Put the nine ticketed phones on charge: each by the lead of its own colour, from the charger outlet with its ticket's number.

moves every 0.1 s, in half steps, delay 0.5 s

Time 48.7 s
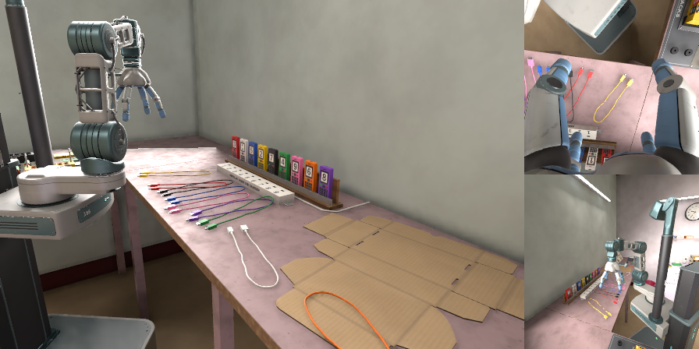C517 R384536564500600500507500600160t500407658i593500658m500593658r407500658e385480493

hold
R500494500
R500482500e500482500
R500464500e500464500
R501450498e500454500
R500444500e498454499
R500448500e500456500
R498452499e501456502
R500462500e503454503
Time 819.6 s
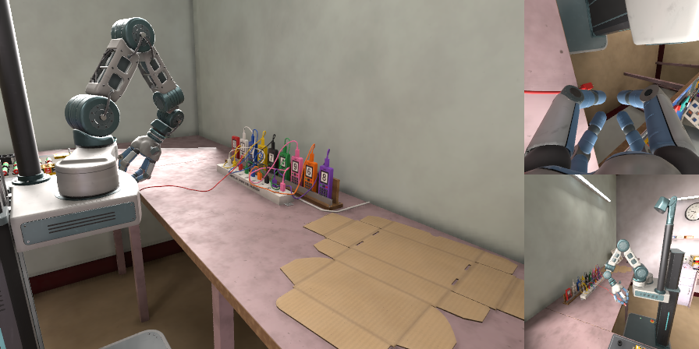C517 R379587535445579472418456537032t500474658i526500657m500526658r474500658e399473523

hold
Re517494507
Re527490508
Re529492509
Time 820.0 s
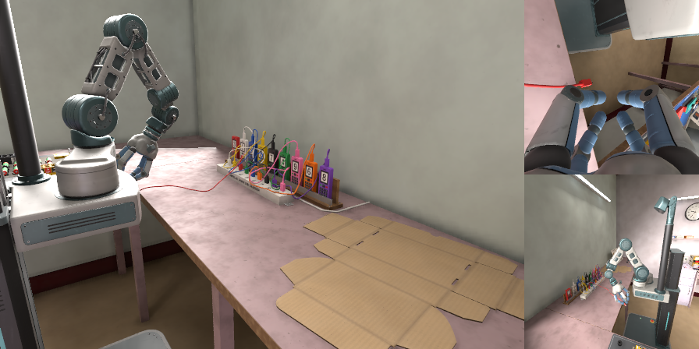C517 R378587536448581473417458536032t500474658i526500657m500526658r474500658e396472522

Re525494506
Re526496504
Re529496502
R500500500500500500500e529498502
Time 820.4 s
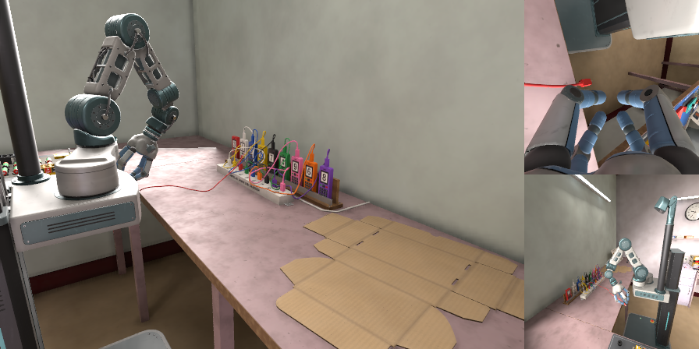C517 R378587536448581473417458536032t500474658i526500657m500526658r474500658e398472522

R500500500e527498502
Re525500501
Re525500501
Re525502499
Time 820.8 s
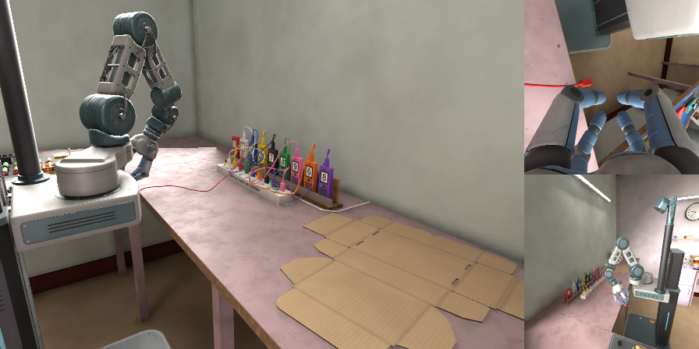C517 R378587536448581473416458536032t500474658i526500657m500526658r474500658e403470524

Re523502499
Re522504496
Re522504496
Re522506496
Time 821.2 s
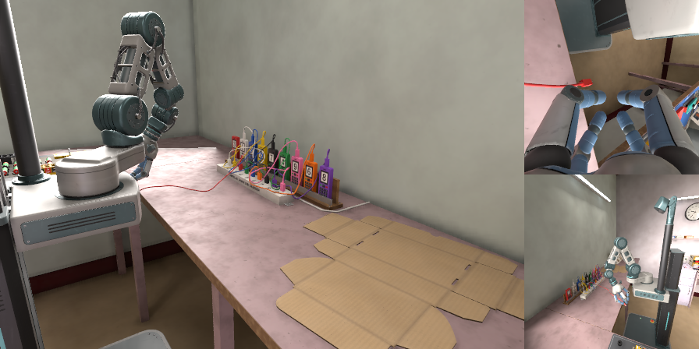C517 R378587536448581473416459536032t500474658i526500657m500526658r474500658e409470524

Re521506494
Re519508491
Re519508491
Re519508491
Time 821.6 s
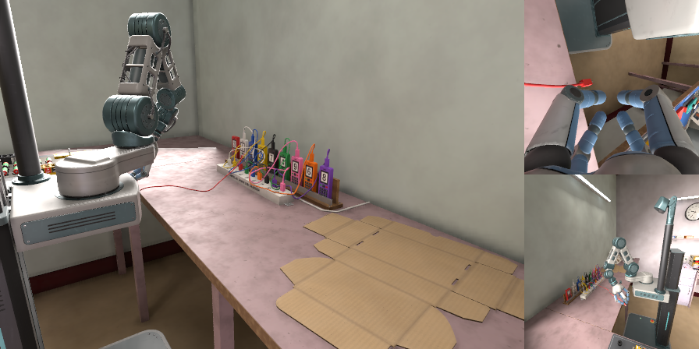C517 R378587536448581473416459536032t500474658i526500657m500526658r474500658e413470524

Re518510489
Re517512486
Rt500501500i499500500m500499500r501500500e515512484
R501500496502502494500r502500500
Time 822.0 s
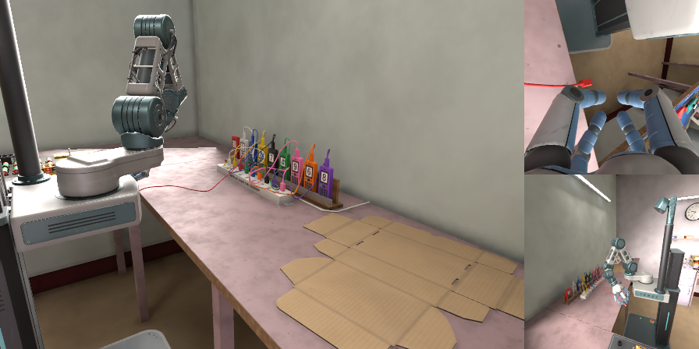C517 R378587536448581473416459536032t500474658i526500657m500526658r474500658e418472523

R500504492505502489500
R500508485510504480500i499500500r501500500
R503512478515506471500
R504512474517506465500e469472436
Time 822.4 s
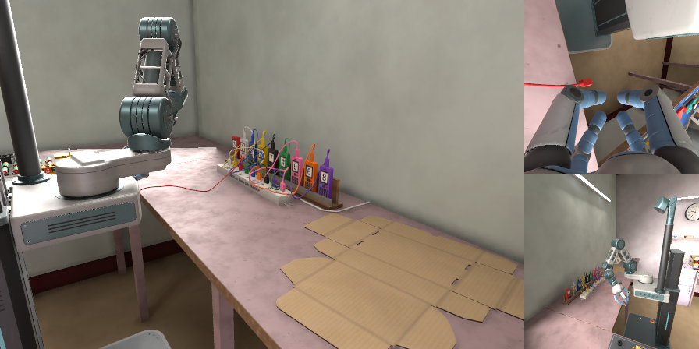C517 R378587536448581473416459536032t500474658i526500657m500526658r474500658e421474520

R503514476517506465500e475482438
R502518480516506467500e469490457
R501524484514504469500e463494476
R498530493512502472500e463506491
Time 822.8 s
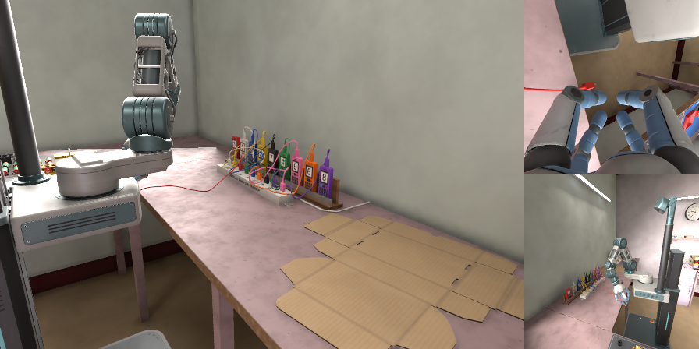C517 R379588534457588478413466536030t500475658i525500657m500525657r475500658e420472515

R499532496509500478500e465514504
R501528498507500485500e469516507
R502522501505500491500e479512508
R502516501
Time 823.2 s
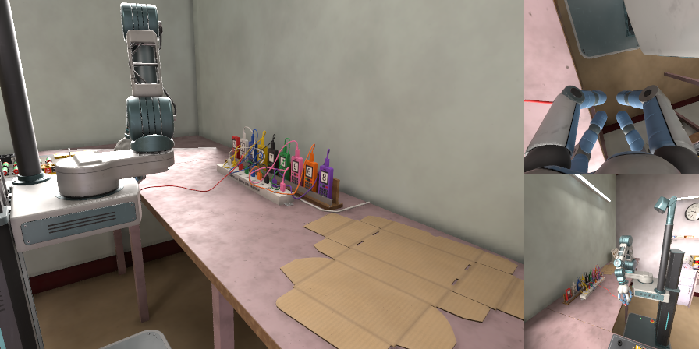C517 R380592530479597491409484537030t500475658i525500657m500525657r475500658e413468504

R502508499
hold
R500500500
hold
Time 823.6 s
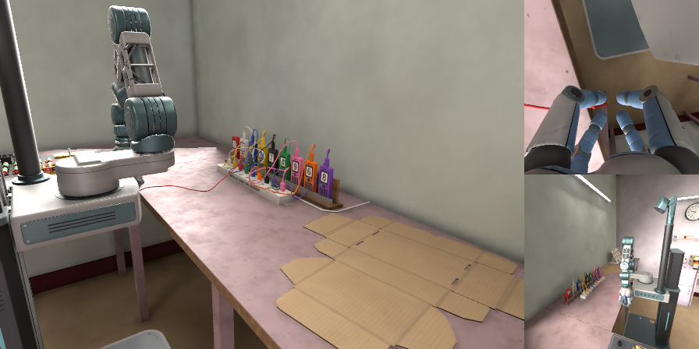C517 R380598529493600497407495537030t500475658i525500657m500525657r475500658e406470503

hold
R502502501t500511500i489500500m500489500r511500500
Rt500504498i496500498m500495498r505500498
R502502501t500505500i496500500m500496500r504500500
Rt500506499i495500500m500495500r498500499
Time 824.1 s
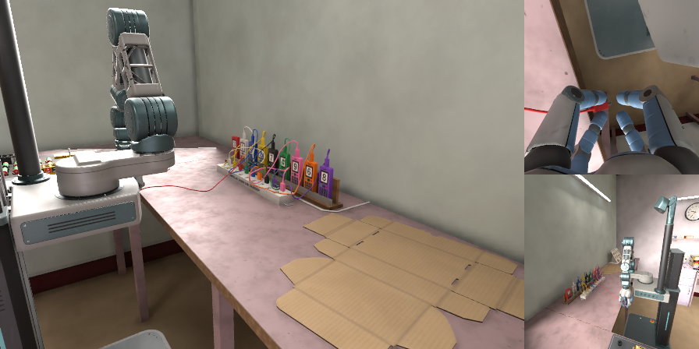C517 R380600529494600498407495537030t500475658i525500657m500525657r475500658e404471505

Rt500505500i497500501m500497501r499500500
Rt500506499i496500500m500496500
Rt500504498i497500498m500497498r505500498
Rt500508496i491500495m500490495r513500495
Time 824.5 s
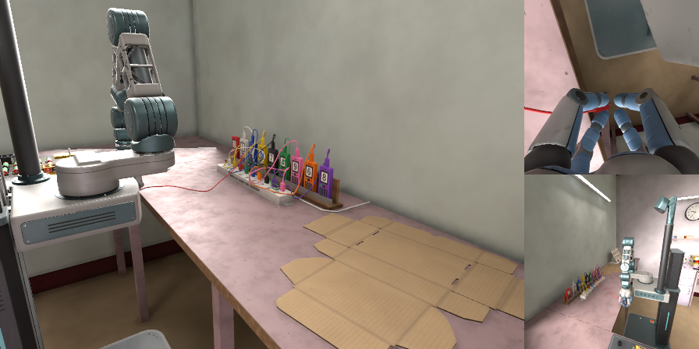C517 R381600529494600498407495537019t500480658i519500657m500519657r480500658e404471505

Rt500513493i483500490m500483490r521500490
Rt500515491i481500488m500481488r525500486
Rt500510494i490500494m500491494r517500491
Rt500504498i496500498m500497498r505500498
